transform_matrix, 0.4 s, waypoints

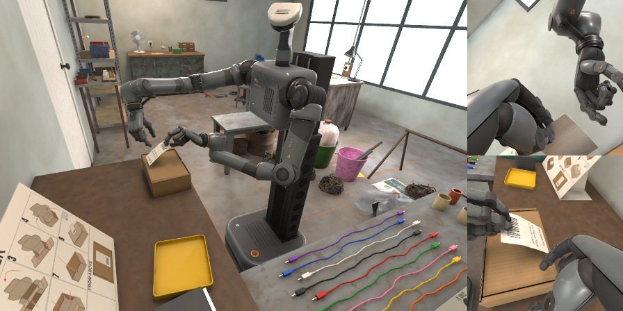R 615 -121 136, -42 -1 -91, 51 82 -25, 32, tips 17 13 123, 26 79 125, 6 44 75, -13 40 66. L 554 -18 156, 92 6 -38, -38 -2 -93, 0, tips 17 -40 122, 24 -53 124, 6 -53 124, -14 -43 56. Base. Camera 687 891 614, -38 -78 -49, -91 41 4
right matrix: -0.752 0.512 -0.416 0.615 0.568 0.823 -0.014 -0.121 0.335 -0.247 -0.909 0.136; gripper: 0.032; thumb: 0.017 0.013 0.123; index: 0.026 0.079 0.125; middle: 0.006 0.044 0.075; ring: -0.013 0.040 0.066
left matrix: 0.062 -0.377 0.924 0.554 -0.998 -0.023 0.058 -0.018 -0.001 -0.926 -0.378 0.156; gripper: 0.000; thumb: 0.017 -0.040 0.122; index: 0.024 -0.053 0.124; middle: 0.006 -0.053 0.124; ring: -0.014 -0.043 0.056
base: 0.000 0.000 0.000

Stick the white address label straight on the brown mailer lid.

right matrix: -0.752 0.512 -0.415 0.620 0.568 0.823 -0.015 -0.087 0.334 -0.247 -0.909 0.128; thumb: 0.017 0.014 0.124; index: 0.027 0.080 0.125; middle: 0.006 0.044 0.074
left matrix: 0.062 -0.378 0.924 0.549 -0.998 -0.024 0.057 -0.020 0.001 -0.925 -0.379 0.128; thumb: 0.018 -0.047 0.120; index: 0.023 -0.047 0.122; middle: 0.006 -0.048 0.122
